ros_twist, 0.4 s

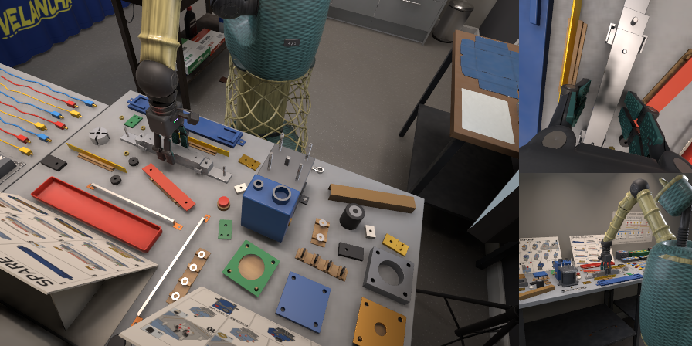R 612 -447 39, -1 0 -100, 82 -57 -1, 60. Base. Camera 1212 -364 668, -60 18 -78, 19 98 8

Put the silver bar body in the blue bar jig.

twist: {linear: {x: -0.001, y: -0.001, z: -0.004}, angular: {x: 0.00, y: 0.00, z: 0.00}}
gripper: {position: 0.020}
cmd_vel: {linear: {x: 0.000, y: 0.000}, angular: {z: 0.000}}
